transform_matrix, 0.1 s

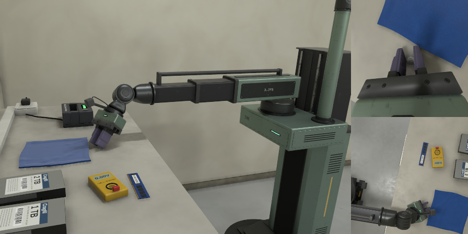R 830 93 22, 54 36 -76, 55 -83 0, 19. Camera 954 1099 422, -35 -89 -29, -93 35 4
matrix: 0.634 0.554 0.540 0.830 0.421 -0.833 0.360 0.093 0.649 -0.001 -0.761 0.022; gripper: 0.019

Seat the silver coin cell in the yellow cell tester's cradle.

matrix: 0.595 0.568 0.569 0.830 0.413 -0.823 0.390 0.093 0.689 0.003 -0.724 0.028; gripper: 0.017
